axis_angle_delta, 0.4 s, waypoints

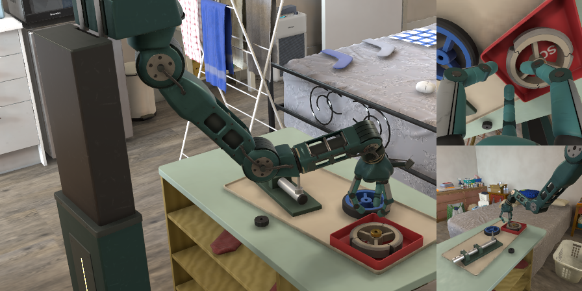R 564 -187 85, 0 0 -100, -90 -44 0, 41, tips 0 -29 153, 25 14 152, -25 14 153. Base. Camera -615 -1295 998, 49 77 -41, 82 -57 -7

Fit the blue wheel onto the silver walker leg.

position: 8.4 10.6 -1.7; rotation: 0.00 0.01 -1.00 24.9; gripper: 4.0; thumb: 0.0 0.0 0.0; index: 0.0 0.0 0.0; middle: 0.0 0.0 0.0
base: 0.0 0.0 0.0
